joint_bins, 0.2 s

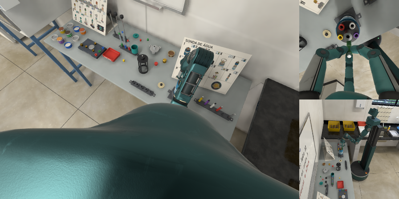R joints 13 24 112 16 -99 162, 512 -73 1087, -1 0 -100, -98 -21 1, 7, tips 0 -11 151, 10 6 152, -11 6 151. Torso joints 818. Base. Head 15 67. Camera 85 15 1689, 39 10 -92, 25 -97 0

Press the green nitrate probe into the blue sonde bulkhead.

128 127 125 128 132 127 35 128 128 128 128 128 128 128 128 128 128 128 128 128 128 128
